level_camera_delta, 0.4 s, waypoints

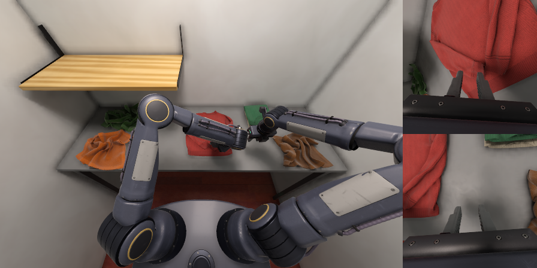R 269 566 406, -2 97 26, 100 0 9, 32. L 49 590 416, -41 76 51, 48 66 -58, 26. Base. Head 0 52. Camera 1468, 0 79 61, 100 0 0

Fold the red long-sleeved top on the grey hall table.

R497500503500500500500 L447499481494478474503 B500500500 E501499
